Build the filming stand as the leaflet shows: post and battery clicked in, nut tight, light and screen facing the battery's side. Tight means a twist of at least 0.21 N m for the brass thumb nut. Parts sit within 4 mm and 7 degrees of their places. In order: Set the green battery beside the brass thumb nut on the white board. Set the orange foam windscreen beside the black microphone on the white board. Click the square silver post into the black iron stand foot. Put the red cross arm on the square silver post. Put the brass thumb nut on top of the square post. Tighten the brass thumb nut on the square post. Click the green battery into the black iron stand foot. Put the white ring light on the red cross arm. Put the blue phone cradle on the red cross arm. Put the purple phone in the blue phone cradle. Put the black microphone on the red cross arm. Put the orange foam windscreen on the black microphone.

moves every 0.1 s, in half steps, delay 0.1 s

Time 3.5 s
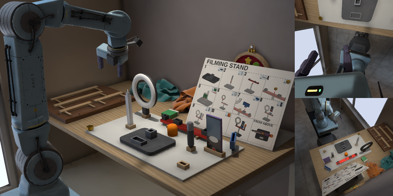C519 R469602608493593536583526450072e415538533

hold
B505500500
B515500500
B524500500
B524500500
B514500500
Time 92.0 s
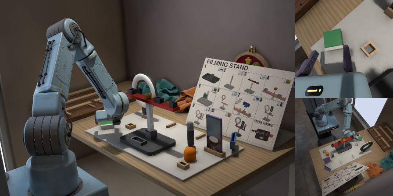C519 R453672672485565575598501518070e424566619

R492532522
R494524516
R494518510
hold
R498504502
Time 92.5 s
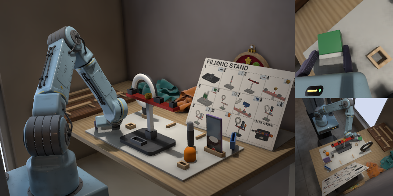C519 R452678676486565575598500518070e422573624

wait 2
R498504502500500500460
R498504502500500500460
R500504500500498500460
R500504500498498502460
R500504500498500500490
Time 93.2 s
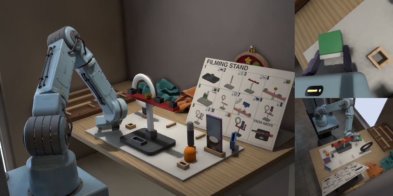C519 R452678676485565575598500519056e423573624

R500504500500500500490
R500504500500500500490
hold
hold
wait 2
R500492500
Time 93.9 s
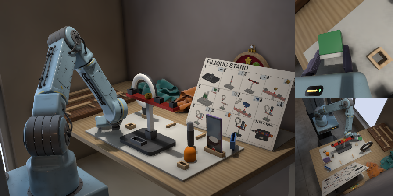C519 R452678676485565575598500519055e423573624

R498480494498498500500
R492468468490488498500
R486466438482476496500
R484470416474464492500
R484478408468454488500e506446460
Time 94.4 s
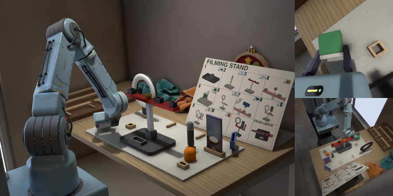C519 R449672664477574563594500535055e425562617

R486482412464448482500
R492486424464448478500
R500484436468448476500
R508484448470448474500
R512482458474448470500
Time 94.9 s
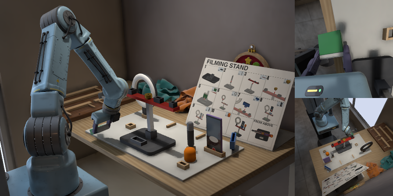C519 R448667645472593525567500575055e421553609

R518482466476448468500
R524480474480448464500
R530480480484450464500e446500496
R534480484486448462500e448502496
R538482488490448460500
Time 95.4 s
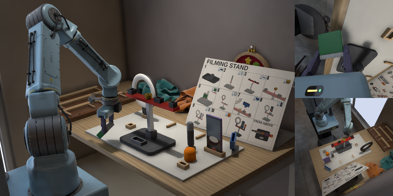C519 R454662638499600500524500597055e409551607

R542480490494448460500
R544480490498448460500
R548482488502448460500
R548486486506450460500
R544490484510452464500
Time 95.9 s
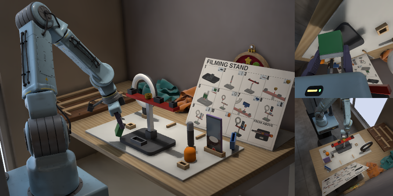C519 R465658636530595506480500598055e405549603

R540494482512456468500
R540498480512460470500
R534502480514462472500
R522506484514466478500
R512508490512474486500
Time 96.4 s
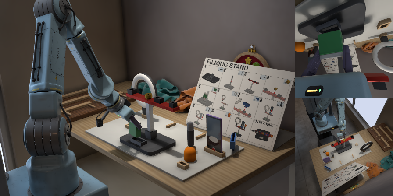C519 R476658630548580535442500581055e427541595

R504508498508484492500
R502504500502492496500
R500500498500498498500
hold
hold
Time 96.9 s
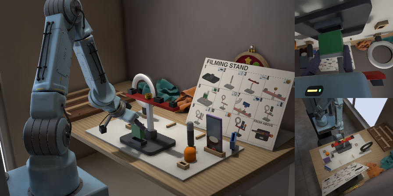C519 R476659630549577541436500577055e431542595

hold
R500508500
R500516500502500500500
R500518500
R500516498
R500518500e498518520
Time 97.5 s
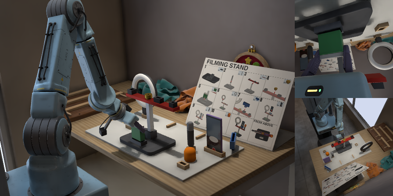C519 R476662630549577542436499577055e432544598

R500524500e500522524
R500520500
R500518500
hold
hold
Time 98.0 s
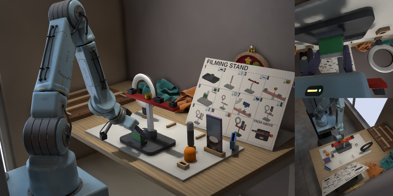C519 R476665630549576542436500577055e432547602

R500504500
R500500500
R500498500
R500496500
hold
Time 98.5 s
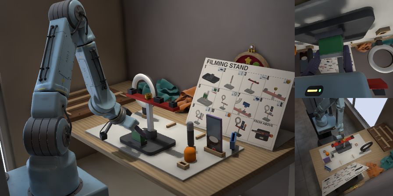C519 R476665630549577542436499577055e432547602

hold
R500498500500502500515
R500500500500502500510
R498502502
R496500502
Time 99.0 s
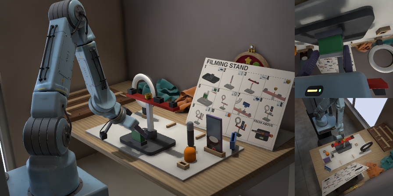C519 R476665630549577541436499577066e432547602

R494492498
R492482494
R488474492
R486468494502500502500
R484468498504506510500
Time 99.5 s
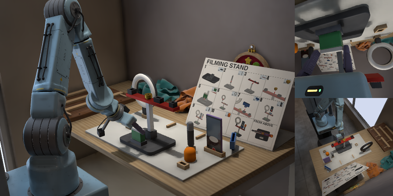C519 R474660629549577542437498577066e429542596

R482472508508510516500
R478476520508514520500
R478476530508516522500
R474470548512520530500
R470464564514526538500
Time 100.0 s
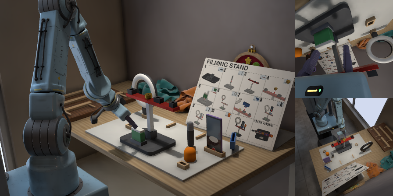C519 R468652636538582542450480584066e428536587

R474458578514530542500
R478456588512532546500
R488454592510536548500
R496454592508538550500
R506454592506536550500
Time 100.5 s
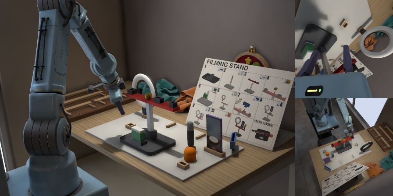C519 R463640659515589542494458591066e429536587

R520456588506538550500
R530454584502540550500
R538454580500538552500
R550458574498538550500
R558460570494538550500
